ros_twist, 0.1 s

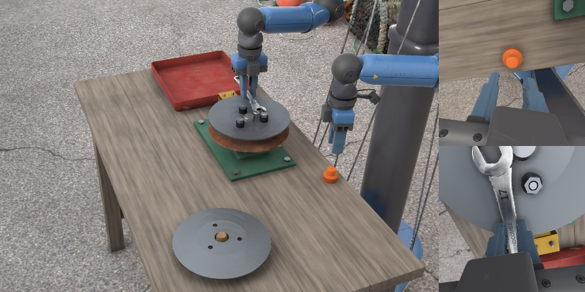R 350 -129 142, 0 1 -100, 100 -9 0, 17. L 229 165 120, 0 0 -100, -34 -94 0, 35. Base. Camera 971 1186 994, -30 -75 -58, -93 37 1

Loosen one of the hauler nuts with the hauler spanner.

right_twist: {linear: {x: 0.037, y: 0.001, z: 0.073}, angular: {x: 0.01, y: 0.01, z: 0.18}}
right_gripper: {position: 0.000}
left_twist: {linear: {x: 0.000, y: 0.000, z: 0.000}, angular: {x: 0.00, y: 0.00, z: 0.00}}
left_gripper: {position: 0.035}
cmd_vel: {linear: {x: 0.000, y: 0.000}, angular: {z: 0.00}}
